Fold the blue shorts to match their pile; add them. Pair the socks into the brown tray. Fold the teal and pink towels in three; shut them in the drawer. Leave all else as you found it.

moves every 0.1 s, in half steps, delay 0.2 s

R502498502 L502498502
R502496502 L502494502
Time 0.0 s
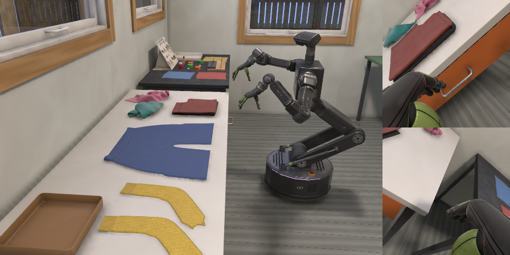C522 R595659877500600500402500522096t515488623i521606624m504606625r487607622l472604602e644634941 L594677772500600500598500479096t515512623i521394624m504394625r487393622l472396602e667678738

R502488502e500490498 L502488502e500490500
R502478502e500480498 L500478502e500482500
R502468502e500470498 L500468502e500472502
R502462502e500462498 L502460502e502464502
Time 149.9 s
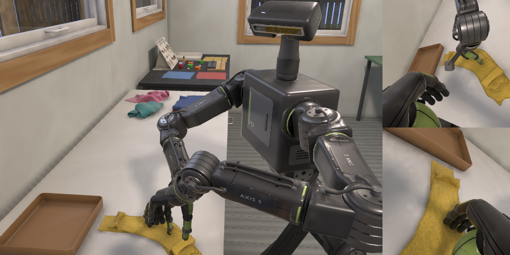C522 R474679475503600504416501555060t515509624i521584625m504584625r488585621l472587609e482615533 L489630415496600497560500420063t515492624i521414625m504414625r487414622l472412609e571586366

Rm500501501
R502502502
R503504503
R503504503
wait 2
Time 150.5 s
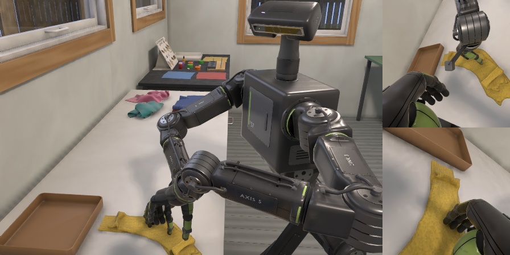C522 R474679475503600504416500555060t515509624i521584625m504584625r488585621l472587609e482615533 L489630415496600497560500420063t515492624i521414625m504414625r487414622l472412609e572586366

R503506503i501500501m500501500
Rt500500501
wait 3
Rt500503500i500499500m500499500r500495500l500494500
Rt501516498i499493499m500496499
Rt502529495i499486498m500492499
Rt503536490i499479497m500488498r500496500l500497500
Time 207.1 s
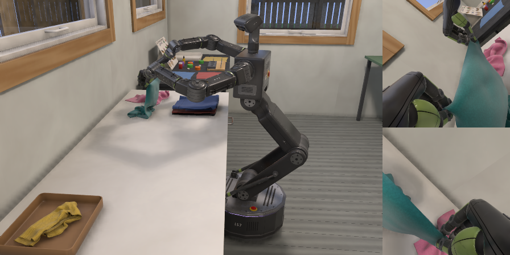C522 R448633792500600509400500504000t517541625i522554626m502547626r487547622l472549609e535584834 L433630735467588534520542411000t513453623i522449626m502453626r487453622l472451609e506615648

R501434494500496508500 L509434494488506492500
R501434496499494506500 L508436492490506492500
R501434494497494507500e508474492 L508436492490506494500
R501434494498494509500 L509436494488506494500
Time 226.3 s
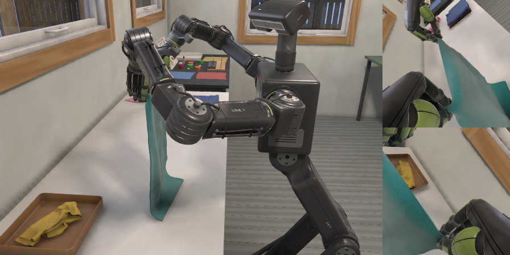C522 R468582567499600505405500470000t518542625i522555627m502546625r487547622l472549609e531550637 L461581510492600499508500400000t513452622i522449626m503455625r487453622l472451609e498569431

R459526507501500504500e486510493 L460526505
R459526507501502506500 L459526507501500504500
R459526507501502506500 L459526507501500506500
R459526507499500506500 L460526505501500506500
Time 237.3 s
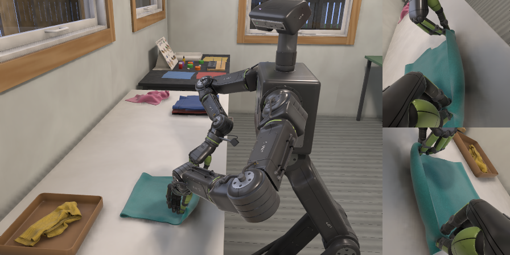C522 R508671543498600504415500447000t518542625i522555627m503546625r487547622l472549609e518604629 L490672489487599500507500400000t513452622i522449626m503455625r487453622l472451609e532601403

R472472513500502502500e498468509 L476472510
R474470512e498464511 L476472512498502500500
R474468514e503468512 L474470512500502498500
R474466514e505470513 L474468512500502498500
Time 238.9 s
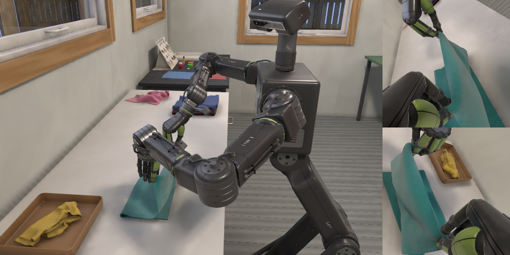C522 R482644553497600505414500450000t518542624i522555627m503546625r487547622l472549609e521579637 L466647498492600500500500400000t513452622i522449626m503455625r487453622l472451609e513600416

R469466515e504480501 L470470513e473486527
R466466514498502502500e502482500 L468468513500502498500
R468468513 L470472513
R469466515500502500500 L470470513500502498500
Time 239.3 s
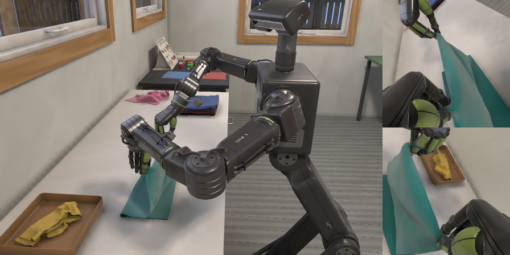C522 R474637556498600505413500450000t518542624i522555627m503546625r487547622l472549609e522573637 L459640501494600500498500400000t513452622i522449626m503455625r487453622l472451609e507598421

R469468515 L472468513500504498500
R470470511 L474472510
R474474510 L473476508500502500500
R474476510 L473480508500502500500
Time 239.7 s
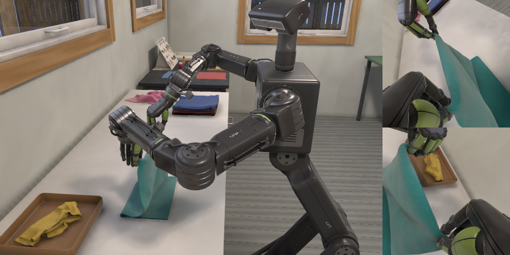C522 R466630559498600504412500452000t518542624i522555627m503546625r487547622l472549609e523570637 L452634504496600500496500400000t513452622i522449626m503455625r487453622l472451609e501596427

R474476510500502500500 L475480508500502498500
R473476508 L475478508500502498500
R477480507 L479480507
R498496502 L498494502
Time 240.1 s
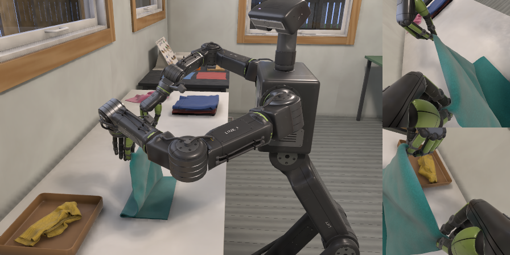C522 R460625561498600504412500452000t518542624i522555627m503546625r487547622l472549609e522568636 L446630506497600500494500400000t513452622i522449626m503455625r487453622l472451609e497594433

R522512497 L521510495
R534520494e505504505 L531518491500498502500
R533520492 L531518493e515506476
R531518493500498502500 L531518493500498502500
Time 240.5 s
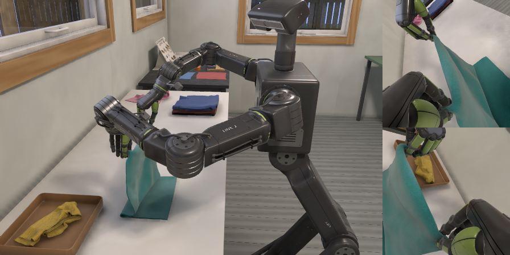C522 R458625561498600504412500452000t518542625i522555627m503546625r487547622l472549609e522568636 L445629506498600500494500400000t513452622i522449626m503455625r487453622l472451609e497594434

R531520493 L529516493500498502500
R532522495 L529520493500498502500
R532520495 L529518493498498502500
R533522492500498500500 L531520493498498502500
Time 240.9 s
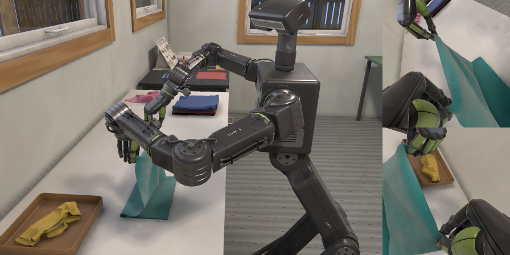C522 R465630559497600505412499452000t518542625i522555627m503546625r487547622l472549609e523569637 L451633505496600500495500400000t513452622i522449626m503455625r487453622l472451609e501595428

R533524492 L531520493500498502500
R531524493 L529522493
R531524493500498498500 L529522493500498502500
R532526495 L529522493
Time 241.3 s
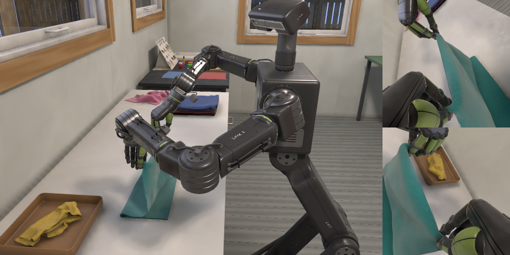C522 R472635558497600504413499451000t518542625i522555627m503546625r487547622l472549609e523572638 L457638503494600500497500400000t513452622i522449626m503455625r487453622l472451609e505597423

R532526495 L532522495500498502500
R531524493 L532522495
R531524493500498500500e498510498 L529522493500498502500
R533526492 L529522493500498502500
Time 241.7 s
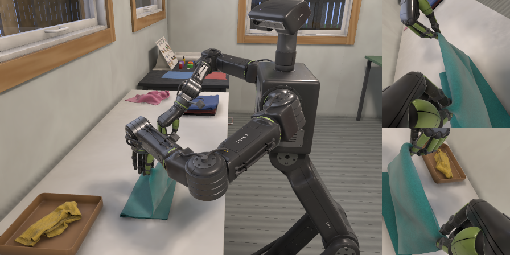C522 R478641556498600504413500450000t518542625i522555627m503546625r487547622l472549609e524576639 L463643502493600500499500400000t513452622i522449626m503455625r487453622l472451609e509599419

R531524493 L531522493500498502500
R532526495 L531524493500498502500
R534530494500498500500 L529528493500496502500
R532532495 L530528495
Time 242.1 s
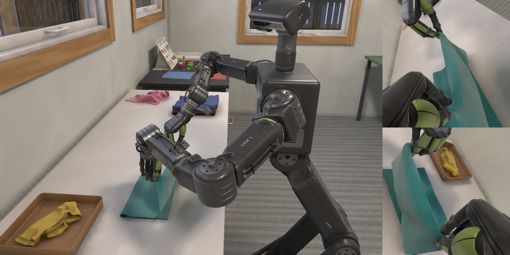C522 R485646555498600504414500450000t518542625i522555627m503546625r487547622l472549609e523579639 L469649500491600500500500400000t513452622i522449626m503455625r487453622l472451609e514600415

R531532493 L530528495
R531530493 L530528495498498502500
R531530493500498500500 L529528493
R531530493 L531528493500498502500
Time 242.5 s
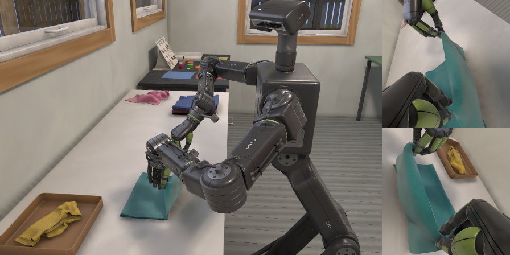C522 R492654553498600504414500449000t518542625i522555627m503546625r487547622l472549609e523585638 L476655499491600500502500400000t513452622i522449626m503455625r487453622l472451609e518602412

R532530495 L531528493e516498488
R534532494500498500500 L529528493500498502500
R531532493e498526492 L530526495500496502500
R531532493e498528490 L532528495
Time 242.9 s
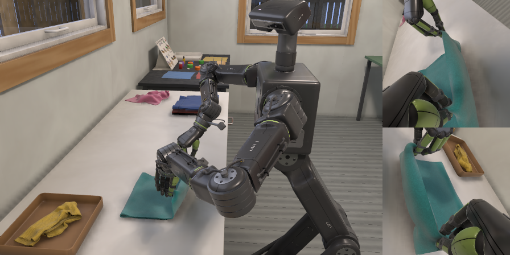C522 R498661552498600504414500448000t518542625i522555627m503546625r487547622l472549609e523592638 L482662497489599499504500400000t513452622i522449626m503455625r487453622l472451609e522603409

R531532493e500530492 L529530493500498502500
R532532495500498500500 L529530493500498502500
R532532495 L530530495498498502500
R532534495 L530530495498498502500
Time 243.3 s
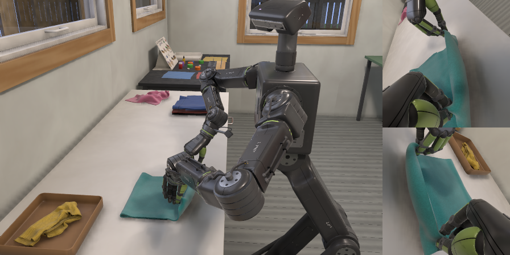C522 R505668550498600504415500447000t518542625i522555627m503546625r487547622l472549609e523599636 L488669496488599500506500400000t513452622i522449626m503455625r487453622l472451609e526603407

R530532495 L527528494500498502500
R518518496 L520516496
R508506498 L508504500
R502500502
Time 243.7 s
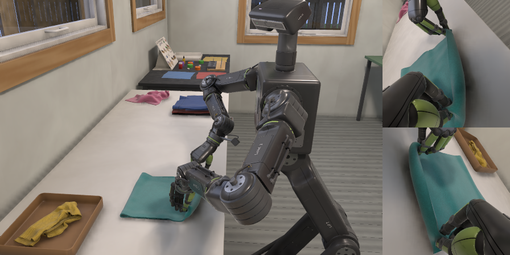C522 R511675549498600504415500447000t518542625i522555627m503546625r487547622l472549609e524606634 L493676495486599499507500400000t513452622i522449626m503455625r487453622l472451609e529605406

hold
hold
hold
R504496501 L508496500
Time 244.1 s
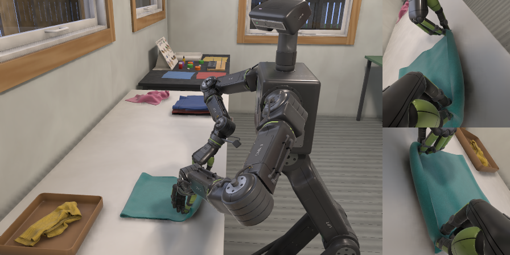C522 R512676548498600504415500447000t518542625i522555627m503546625r487547622l472549609e524607634 L494676494486599499508500400000t513452622i522449626m503455625r487453622l472451609e530605406

R508496500 L514496499
R508496498 L518496496
R510496498 L518496496
R510496500 L518496498
